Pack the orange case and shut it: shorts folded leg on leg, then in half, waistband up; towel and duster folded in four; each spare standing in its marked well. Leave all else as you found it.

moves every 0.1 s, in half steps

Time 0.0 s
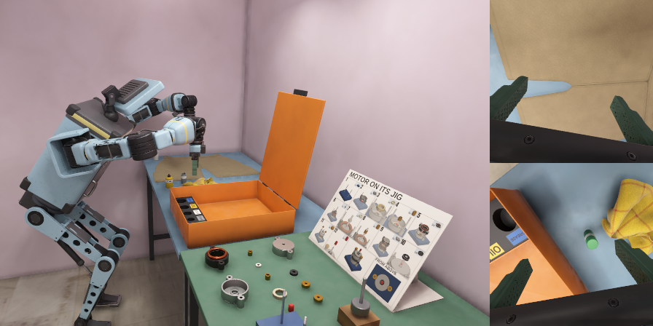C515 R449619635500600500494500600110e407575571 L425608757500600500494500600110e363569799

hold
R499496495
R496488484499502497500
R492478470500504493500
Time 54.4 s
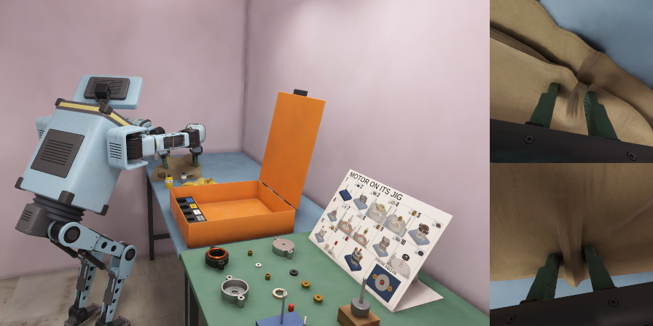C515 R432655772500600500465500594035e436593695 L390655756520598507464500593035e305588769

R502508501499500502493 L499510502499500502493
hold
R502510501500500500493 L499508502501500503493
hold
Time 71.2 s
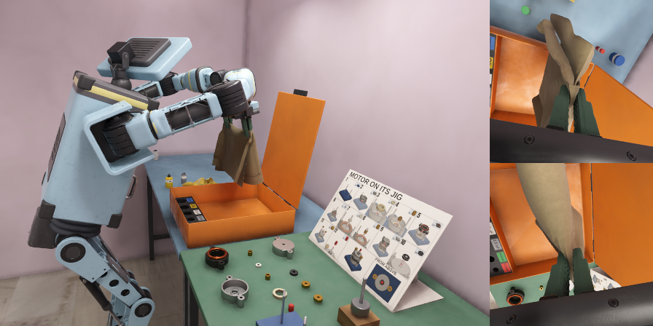C515 R509567595521598505587479545007e490522516 L488567635521598505587479545008e412524672

B494473478
B495475480
B496478482
B496480484
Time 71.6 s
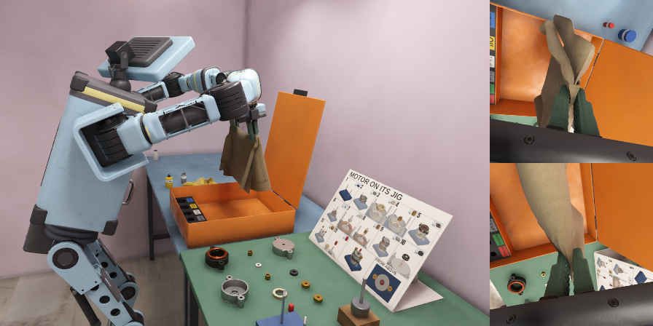C515 R513567576521598504590479539007e490522498 L496567617521598504590479539008e422524659

B496482486
B497484488
B498487490
B498490492
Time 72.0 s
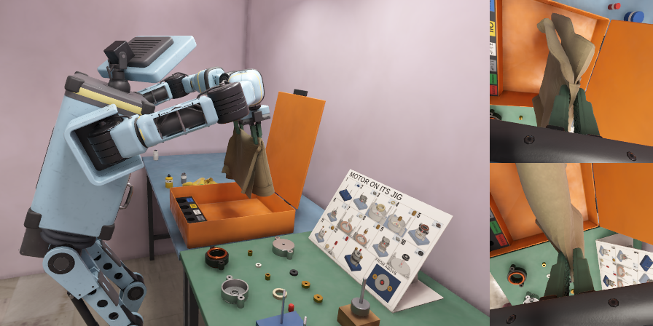C515 R516567564521598503591479536007e490522487 L500567606521598503591479536008e428524650

B499492494
B499495496
hold
hold
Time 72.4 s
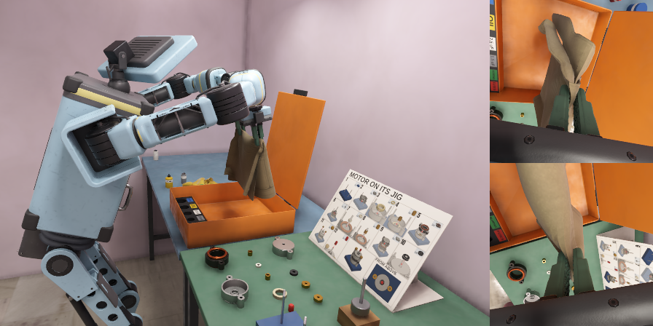C515 R517567560521598503591479535007e489522483 L501567602521598502592479535008e429524647

hold
hold
hold
hold
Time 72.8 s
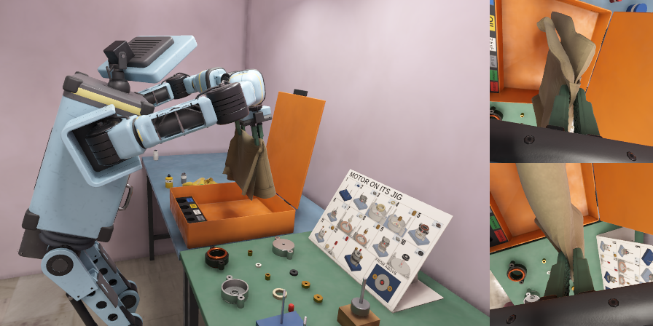C515 R517567560521598503591479535007e489522484 L501567603521598502592479535008e429524647

hold
hold
hold
hold
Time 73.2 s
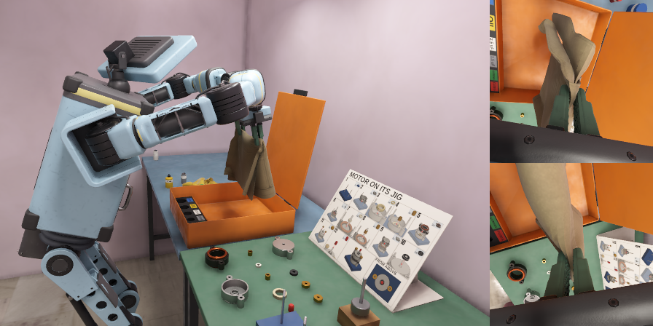C515 R517567560521598503591479535007e489522484 L501567603521598502592479535008e429524647

hold
hold
hold
hold
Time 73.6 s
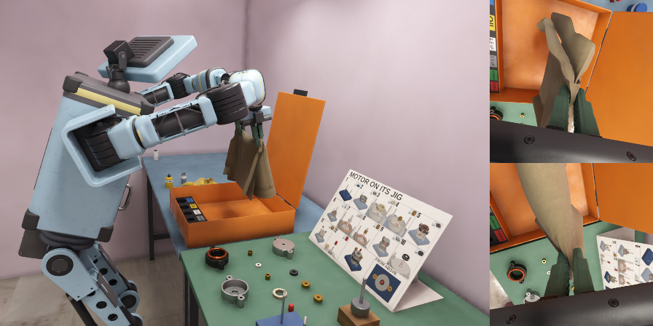C515 R517567560521598503591479535007e489522484 L501567602521598502592479535008e429524647

hold
hold
hold
hold
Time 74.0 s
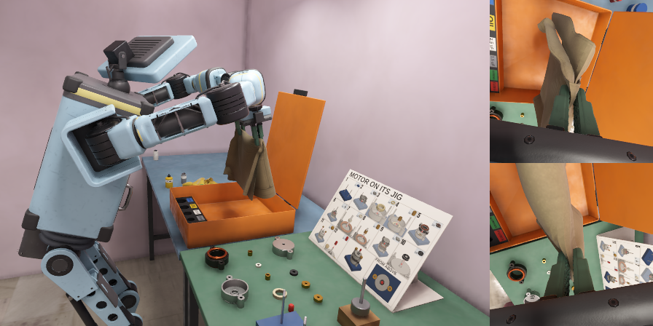C515 R517567560521598503591479535007e489522484 L501567602521598502592479535008e429524647

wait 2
R500500500 L500500500
R505504503 L503504502
R509508508501500498500 L509508508501500498500
R514514512500500496500 L515514513502500497500
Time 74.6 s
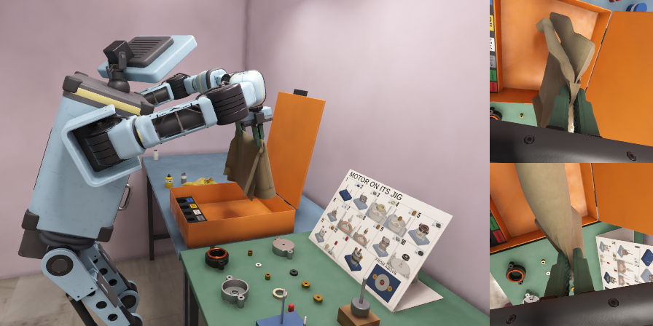C515 R518568561522598503591479534007e489522484 L502568603522598502591479535008e430525647

R519520515501500494500 L519518515503500495500
R524524518502498492500 L522524517502498492500
R528526520502498492500 L528526520502498492500
R529528521502500492500 L529528521504500493500
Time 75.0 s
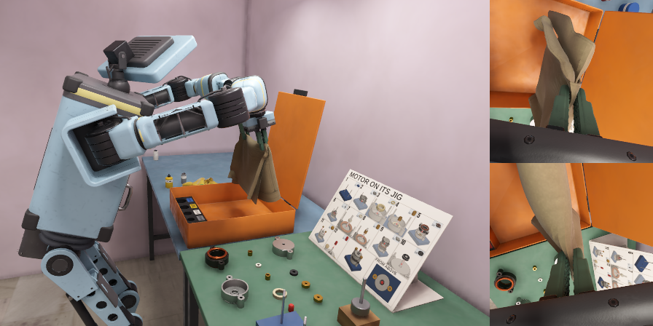C515 R523573565526596504590474535007e490525488 L507573607526596504590474535008e430528648

R529528521503500490500 L529528521505500491500
R531528518503498490500 L529528519503498490500
R531530515502498492500 L531530515502498492500
R532530513502500492500 L532530513504500493500
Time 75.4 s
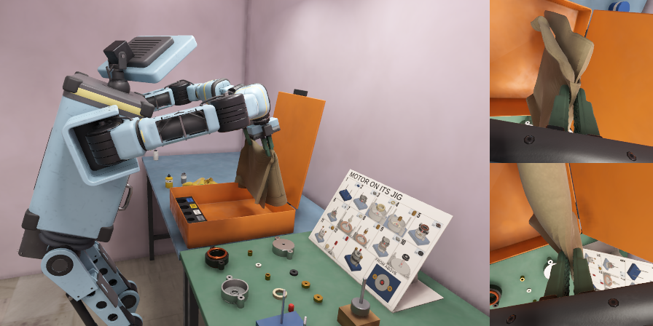C515 R529579569532595507588468535007e491529491 L513579611532595507588468535008e431532648

R534530513502500492500 L533530514504500493500e508512493
R536528514504500493500e501514514 L536528514502500492500e509512492
R538528515503500495500e499514518 L538526515501500494500e513516489
R538528515501500494500 L538530515503500495500e515520486
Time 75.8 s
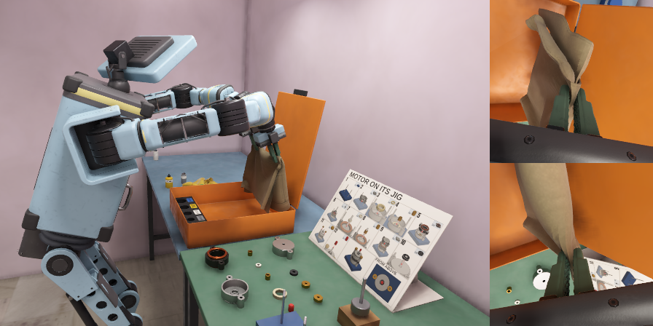C515 R537585572536593508586463535007e491533495 L521585614536593508586463535008e434535646

R537532512501500494500 L536532514503500495500e515520486
R533530512502500492500 L533528512502500492500
R523534508504500493500 L523532508
R511534504 L511534504503500495500
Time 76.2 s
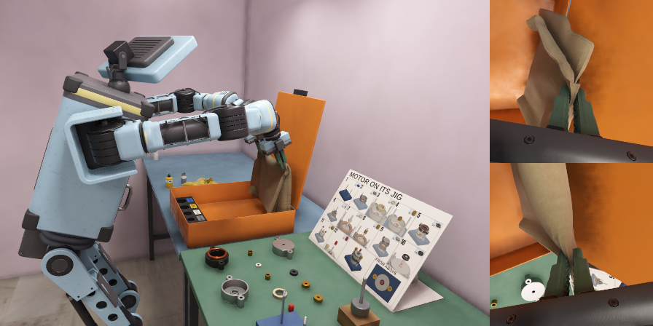C515 R544593575540591510585459534007e491538498 L528593616539591510585460534008e437540644

R500536500 L500536500
R489538496499500497500 L487538495
R479536493 L478536494
R472530489 L471530490
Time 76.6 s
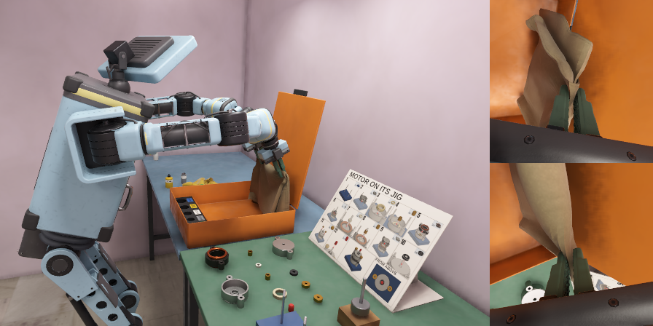C515 R542601574541591510584458534007e492542497 L526601616541591511584458534008e436543646

R466522487 L467522488
R461518484e503494474 L462520485e485498519
R459516483e503492474 L458518485e485496519
R460516486e502496476 L458516485e485498519
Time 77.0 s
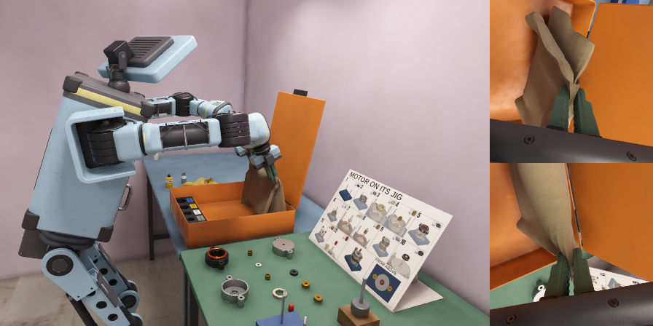C515 R535605571541590510584458534007e493541492 L519605613541591511584458534008e433544650

R460520486e503502479 L460520486e487502515
R462522485e502502480 L464522486
R467524486499500502500e502504485 L466524487499500502500
R467526488500500504500e502508488 L466526487498500503500
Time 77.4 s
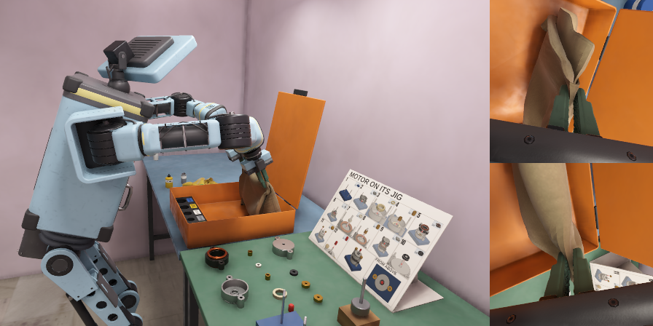C515 R526610568541591510584458534007e494542488 L510610610541591510584458534008e430545653

R467528488e501510489 L466528487
R466530487499500502500e501510489 L466532487501500503500
R467528488499500502500 L469530489499500502500
R468534487498500503500 L469532489498500503500
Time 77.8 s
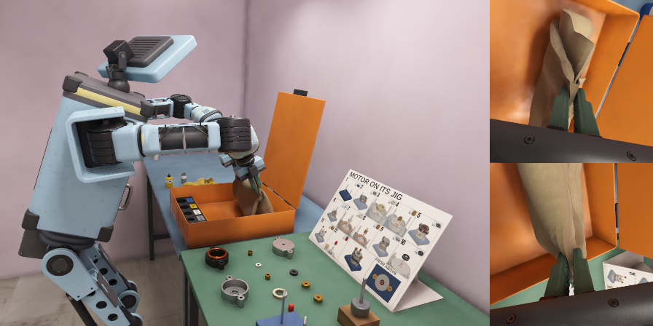C515 R519616565539592510585460534007e494545486 L503617607539592510585460534008e429547654

R469532489e502526492 L469530489
R469532489499500502500e503550486 L467532488501500503500
R468534487498500503500e502568480 L467534488500500504500
R468534487e498572480 L470532488
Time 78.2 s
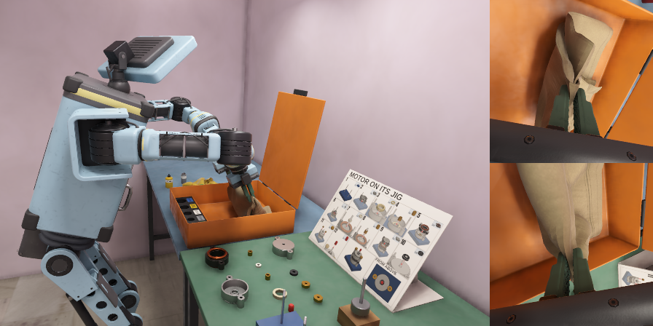C515 R512624563537593509586462535007e495554483 L496624605537593509586462535008e428551656

R470530488499502502500e494566483 L470530488499500502500
R468532487499502502500e493564484 L467532488499500502500
R467532488499500502500e489560487 L467532488
R467530488498500503500e488556489 L467530488498500503500
